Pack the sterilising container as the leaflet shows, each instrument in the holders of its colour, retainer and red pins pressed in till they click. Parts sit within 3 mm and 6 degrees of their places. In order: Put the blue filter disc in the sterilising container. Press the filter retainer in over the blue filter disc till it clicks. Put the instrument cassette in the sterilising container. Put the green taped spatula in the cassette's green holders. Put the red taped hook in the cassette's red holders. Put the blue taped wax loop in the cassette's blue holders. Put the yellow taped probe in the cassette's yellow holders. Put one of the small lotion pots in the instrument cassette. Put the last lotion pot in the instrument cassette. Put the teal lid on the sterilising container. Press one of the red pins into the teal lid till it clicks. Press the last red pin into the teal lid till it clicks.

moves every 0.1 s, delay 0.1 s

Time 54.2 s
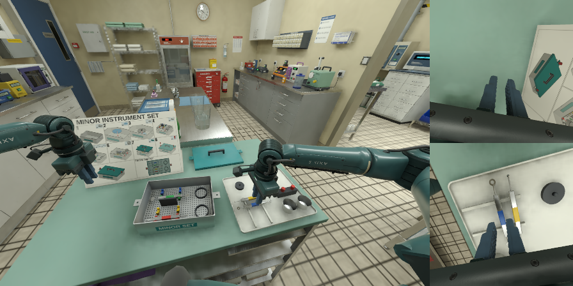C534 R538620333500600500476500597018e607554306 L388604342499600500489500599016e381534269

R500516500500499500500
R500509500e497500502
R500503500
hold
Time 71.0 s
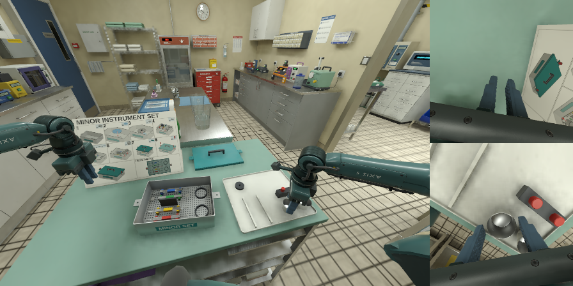C534 R568624330500600499543501590056e624551284 L388604341499600500489500599016e381534269

hold
hold
R500499500500500500489
hold
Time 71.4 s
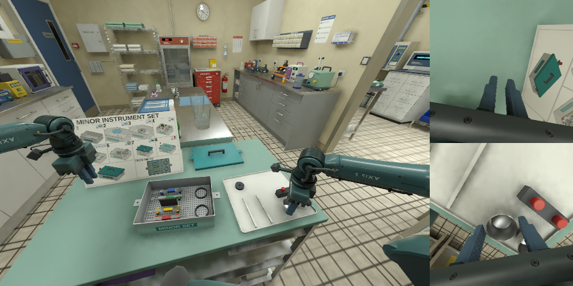C534 R568625330500600499543501590054e624551284 L388604341499600500489500599016e381534269

hold
hold
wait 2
R500493500
R498484500
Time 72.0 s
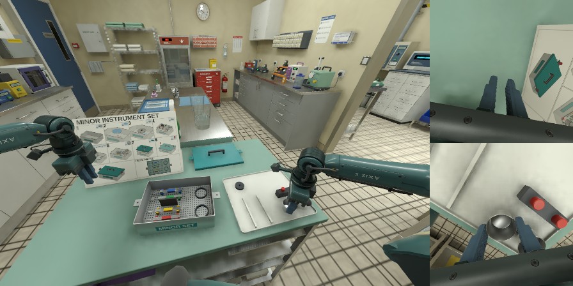C534 R568624330500600499543501590046e624551284 L388604341499600500489500599016e381534269

R488476497500501500500e500493503
R476471493
R465471491500502500500
R458476489500502500500
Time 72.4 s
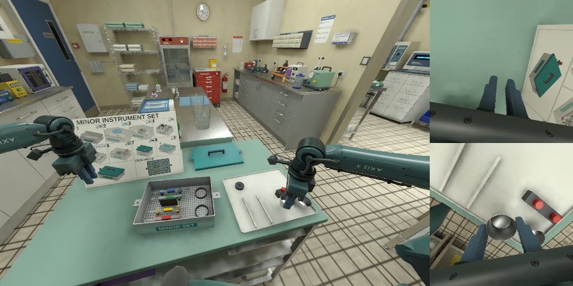C534 R561614329500600500544500590046e623549286 L388604342499600500489500599016e381534269

R454480489500502500500
R453481489500502500500
R453482490500502500500e469496536
R453482493500502501500
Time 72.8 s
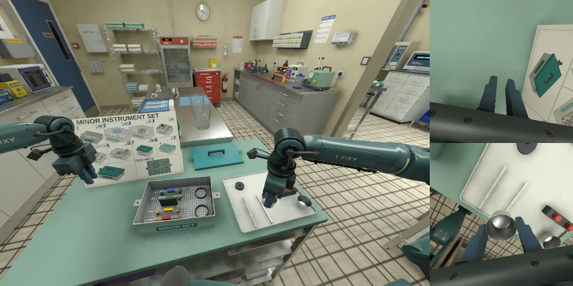C534 R541605323500600500547500588046e614550299 L388604341499600500489500599016e381534269

R452482495500502501500
R452482497
R452482499500502500500
R452483502
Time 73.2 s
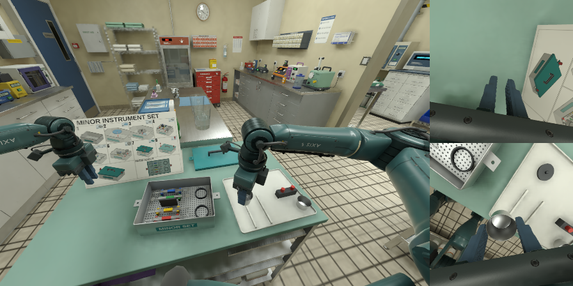C534 R520597322500600500549500587046e598548314 L388605341499600500489500599016e381534269

R451486504500502501500e452490521 Le500500499
R451491505500502501500
R455506505500502500500
R461522505500502500500
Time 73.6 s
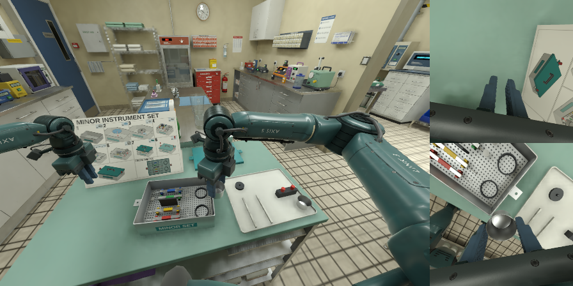C534 R499592323500600500552500585046e576544324 L388604342499600500489500599016e381534269

R473537503
R485544502501501501500
R494539502501501501500
R499528501
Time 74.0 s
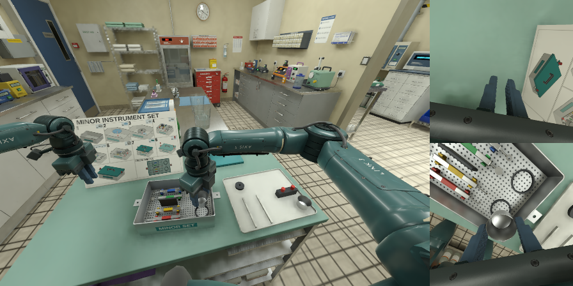C534 R488607324500600500554500584046e564551326 L388604341499600500489500599016e381534269

R500515500
hold
hold
hold
R501502500
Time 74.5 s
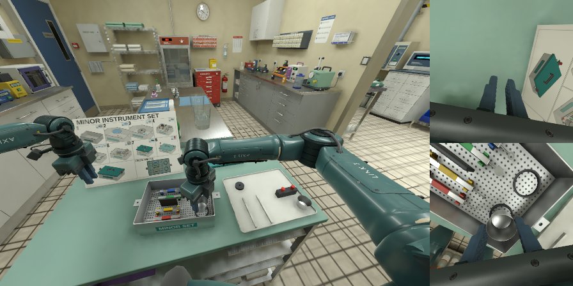C534 R488613324500600500554500584046e564555326 L388604341499600500489500599016e381534269

R501505499
R501510499
R500513499499501500500
R500513500
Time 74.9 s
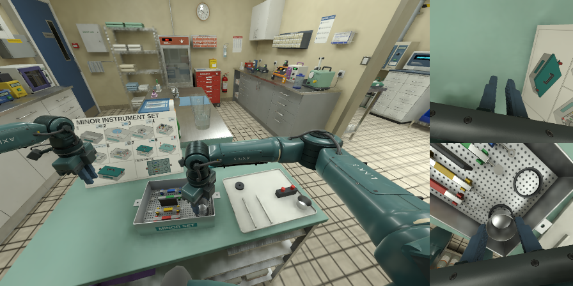C534 R488617324500600500555500584046e564557325 L388604341499600500489500599016e381534269

R500510500500500500500
R500505500
hold
R500501500
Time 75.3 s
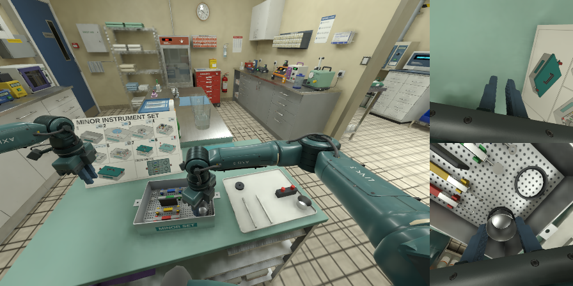C534 R488619324500600500555500584046e564558325 L388604342499600500489500599016e381534269

hold
R500501500500500500506
hold
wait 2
R500488500
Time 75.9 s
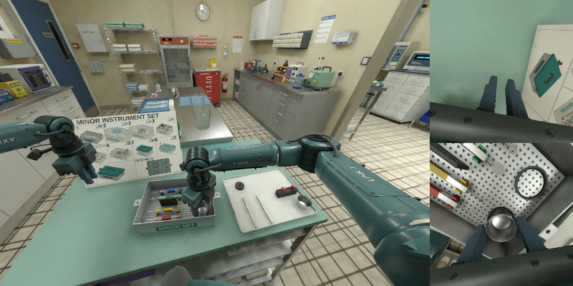C534 R488620324500600500555500584052e564558325 L388604341499600500489500599016e381534269

R503476500
R517471502
R533472503
R546480505
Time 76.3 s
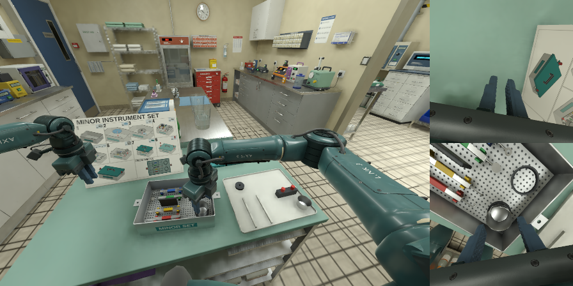C534 R492611324500600500555500584052e567554325 L388604342500600500489500599016e381534269

R552489505500500499504
R554495506
R554498506e551494476
R554501505e549493472
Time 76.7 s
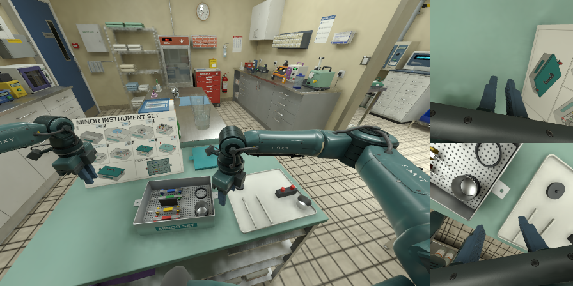C534 R516605327500600500555500584056e594550316 L388604341500600500489500599016e381534269

R554502505
R554502506
R554502506
R554503506
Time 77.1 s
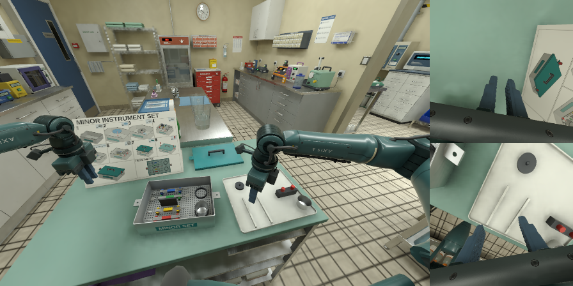C534 R540606330500600500555500584056e612548301 L388604341500600500489500599016e381534269

R554504505
R555505505
R554506506
R553509506
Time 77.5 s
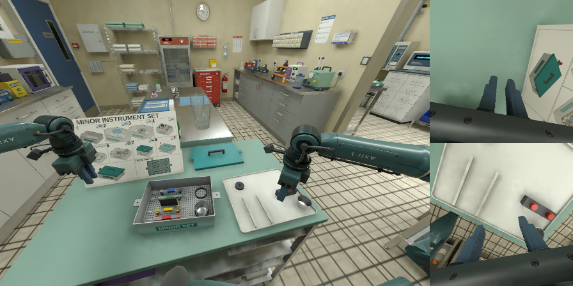C534 R561607332500600500555500584056e622548288 L388604341500600500489500599016e381534269

R550511505
R537514503
R522516502
R510511501
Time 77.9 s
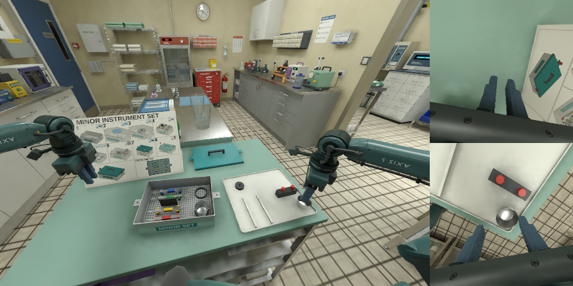C534 R582613334500600500555500584056e628547275 L388604342499600500489500599016e381534269

hold
R500500500
hold
R500501500
R499506500
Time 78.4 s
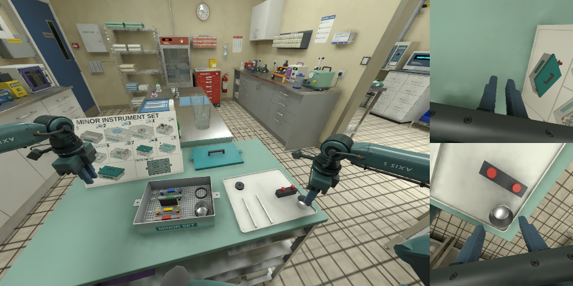C534 R584615334500600500555500584056e628547275 L388604341499600500489500599016e381534269

R499513500
R500517501
R500518501
R500515500499499500500
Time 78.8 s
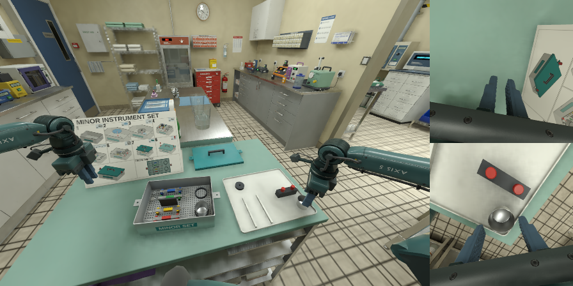C534 R584620334500600500555500584056e628547276 L388604341499600500489500599016e381534269

R500511500
R500505500500500500500
hold
hold
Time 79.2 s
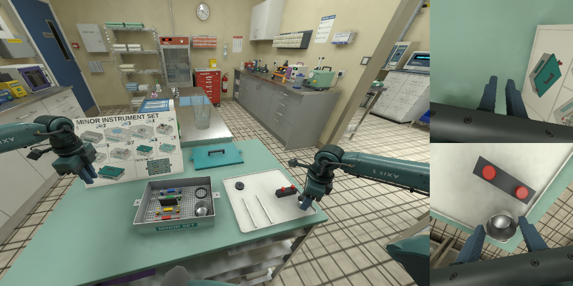C534 R584625334500600499554500584056e627548277 L388604341499600500489500599016e381534269

R500500500500500500488
hold
hold
hold
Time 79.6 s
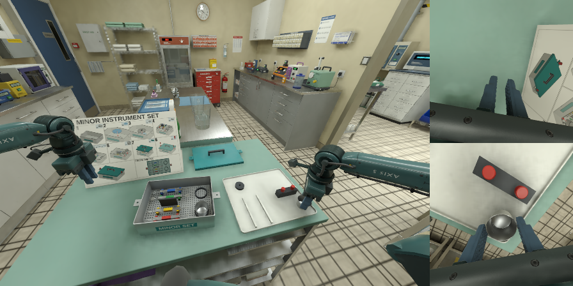C534 R584625334500600499554500584046e627548277 L388604341499600500489500599016e381534269

hold
hold
R500493500
R497484500
R486476499
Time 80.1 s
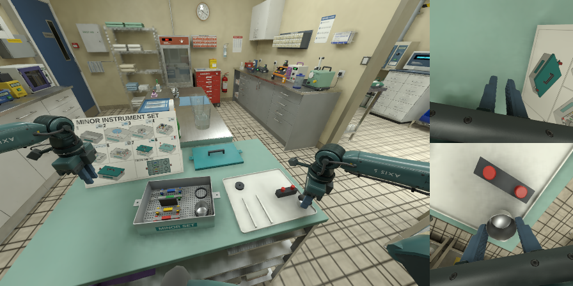C534 R583621334500600500554500584046e627548277 L388604341499600500489500599016e381534269

R472471498
R460473498
R453478498e488498528
R450482498
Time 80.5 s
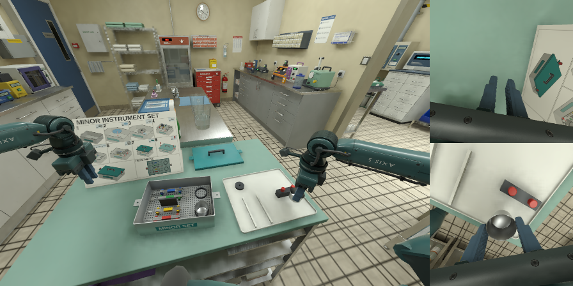C534 R570611334500600500554500584046e626548281 L388604341499600500489500599016e381534269

R449483498
R449484498
R449484500
R449485502e467496537
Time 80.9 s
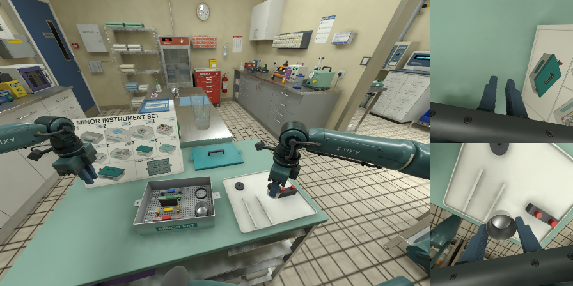C534 R545603333501600499554500584046e613548301 L388605341499600500489500599016e381534269

R449485504501500501500e463494535
R449484505e460493533
R450484506
R450485508
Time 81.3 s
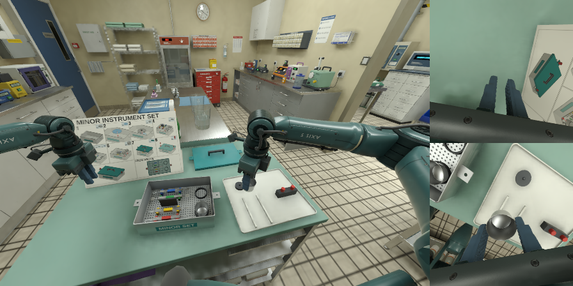C534 R525597334500600500554500584046e600545312 L388604341499600500489500599016e381534269

R450485510
R450488512
R450493512
R453506512
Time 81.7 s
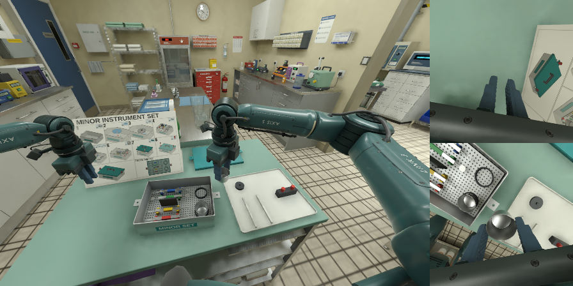C534 R503591339500600500554500584046e579543323 L388604341499600500489500599016e381534269

R458521511
R469537509
R481545506
R492541503
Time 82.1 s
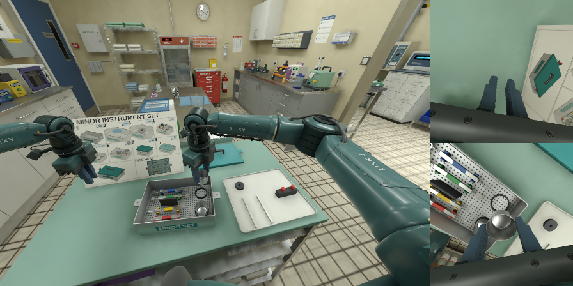C534 R487602343501600500554500584046e561546326 L388604341499600500489500599016e381534269

R498530501
R500516500
hold
hold
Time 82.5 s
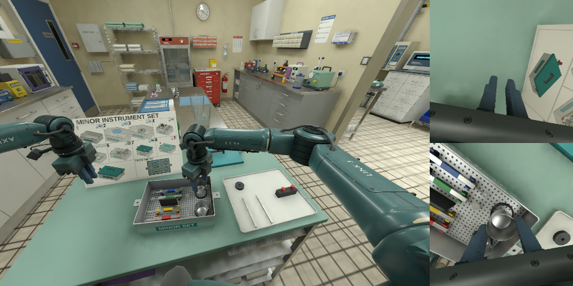C534 R486613343500600500554500584046e559553326 L388604341499600500489500599016e381534269

hold
R501501502
R501504502
R501510501
R500514501
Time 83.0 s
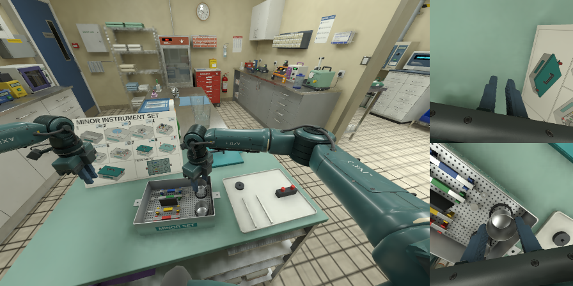C534 R486614344500600500554500584046e559554326 L388604341499600500489500599016e381534269

R500513500
R500509500
R500505500
hold
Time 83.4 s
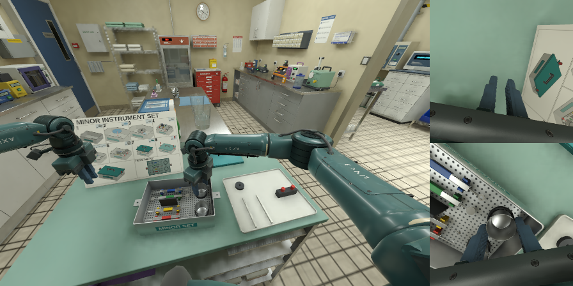C534 R486619344500600500554500584046e559556326 L388604341499600500489500599016e381534269

hold
R500500500500500500506
hold
hold
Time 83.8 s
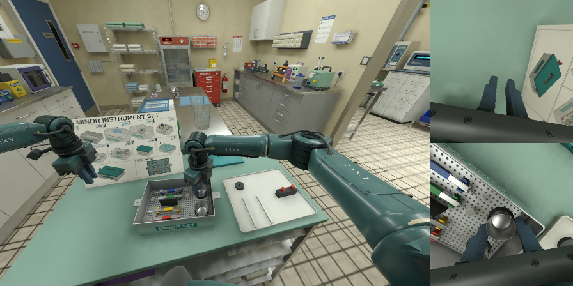C534 R486619344500600500554500584048e559556326 L388604341499600500489500599016e381534269

hold
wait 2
R500489500
R502476501
R508465505
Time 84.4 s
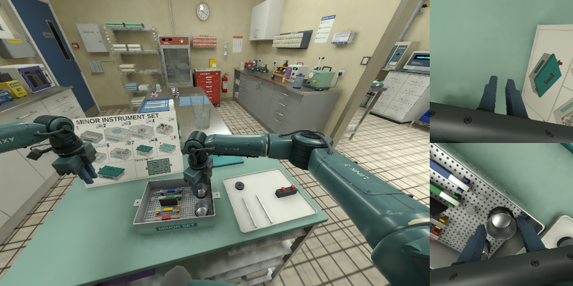C534 R486616344500600500554500584052e559554326 L388604341499600500489500599016e381534269

R515462509
R524468515
R530479518499500500500
R523497513
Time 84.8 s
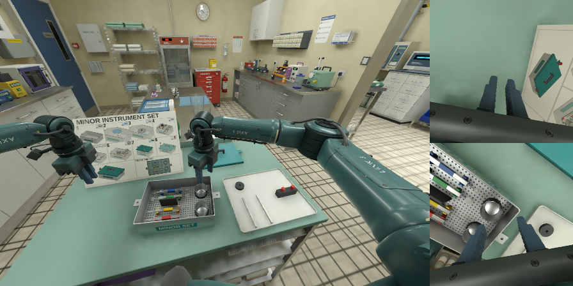C534 R494602349500600500554500584052e567547326 L388604342500600500489500599016e381534269

R511511507
R503512502
R500505501
hold
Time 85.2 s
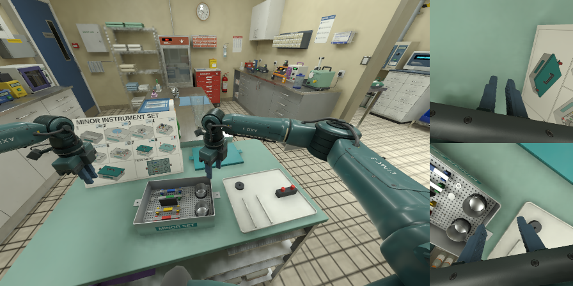C534 R499604352500600499554501584052e569549325 L388604341499600500489500599016e381534269

hold
B500500501
B500498508
B499495521
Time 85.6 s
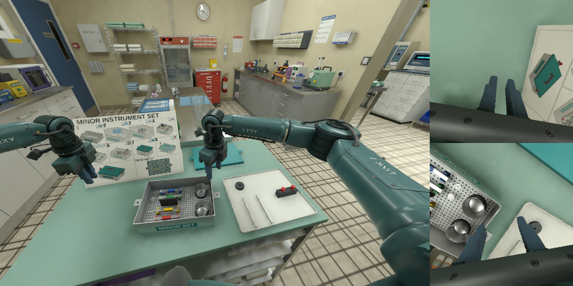C534 R499604352500600500554500584052e569549325 L388604341499600500489500599016e381534269

B498491536
B497487549
B497484560
B497483567
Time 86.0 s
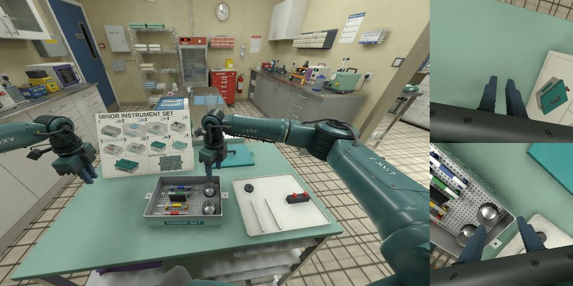C534 R499604352500600500554500584052e569549325 L388604341499600500489500599016e381534269

B497482570
B497482570
B497483567
B497485561
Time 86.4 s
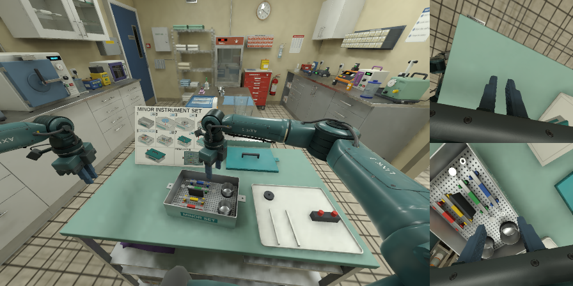C534 R499604352500600500554500584052e569549325 L388604341500600500489500599016e381534269

B498487551
B499490539
B499494525
hold
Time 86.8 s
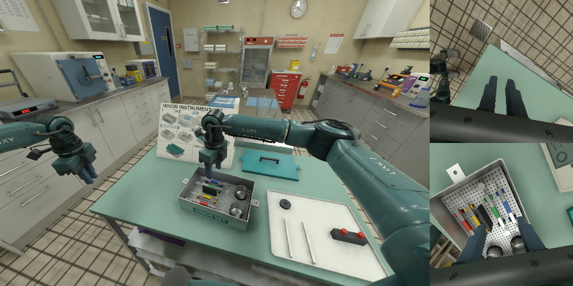C534 R499604352500600500554500584052e569549325 L388604341500600500489500599016e381534269

hold
hold
hold
hold
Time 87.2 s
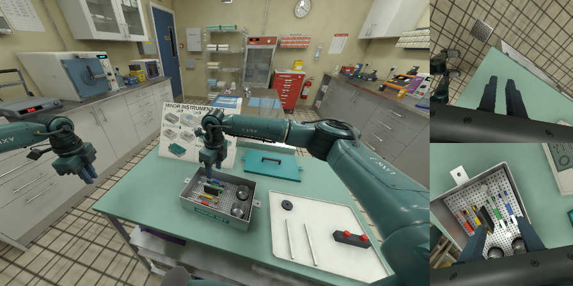C534 R499604352500600500554500584052e569549325 L388604341499600500489500599016e381534269

hold
R509500505500499500476
R520501511500498500500
R532501518500497500500
R540501522500495500500
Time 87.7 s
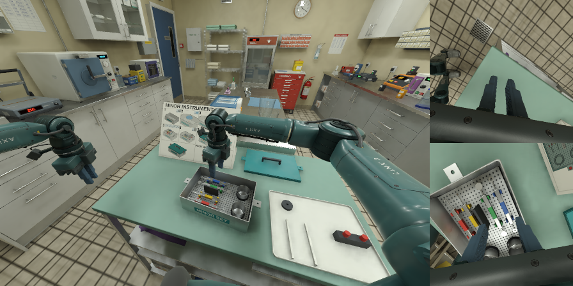C534 R504605355500600500552500585038e575549324 L388604341499600500489500599016e381534269

R543501524500494500500
R543502524500495500500
R543502524500495500500
R544501524500495499500
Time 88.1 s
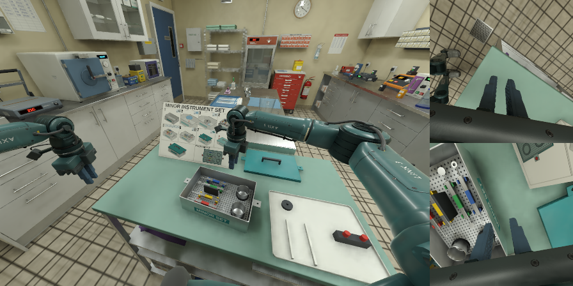C534 R521605364499600500546501589028e583549321 L388604341499600500489500599016e381534269

R544501524500495499500
R543501524501494500500
R543502524501494500500
R543502524500495500500
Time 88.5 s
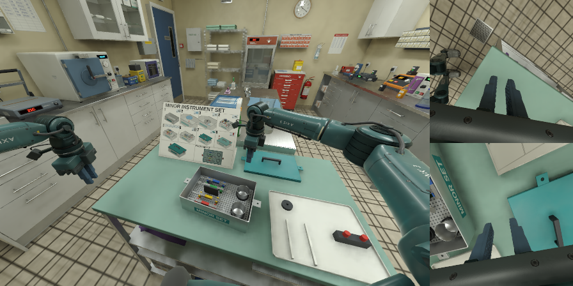C534 R542606376500600500538500593028e591549318 L388604341499600500489500599016e381534269

R543503523500495500500
R543505523500495499500
R542508523501495499500
R538511522501494500500
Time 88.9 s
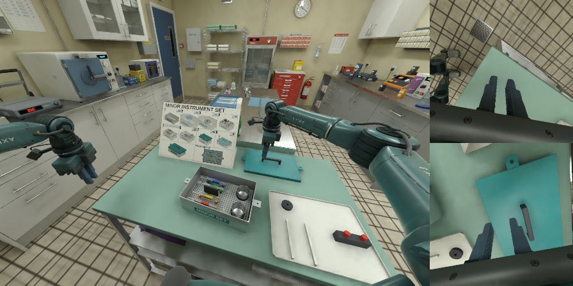C534 R559607386500600499532501595028e591549318 L388604341499600500489500599016e381534269

R528514516
R515515509500498499500
R506510504
hold
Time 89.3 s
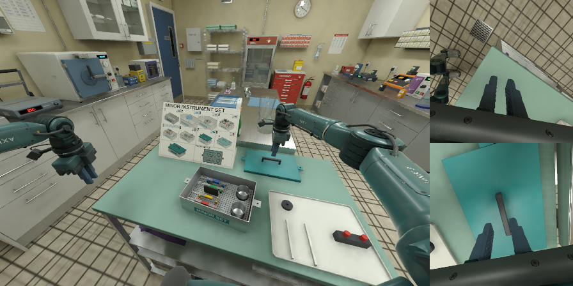C534 R571613393500600500526500597028e587552319 L388604341499600500489500599016e381534269

hold
hold
R500508500
R500516501500499501500
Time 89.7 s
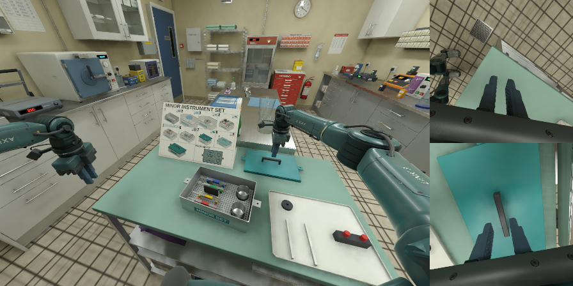C534 R572615393500600500526500597028e587553320 L388604342499600500489500599016e381534269

R500520501
R499520501
R499518500
R500513500
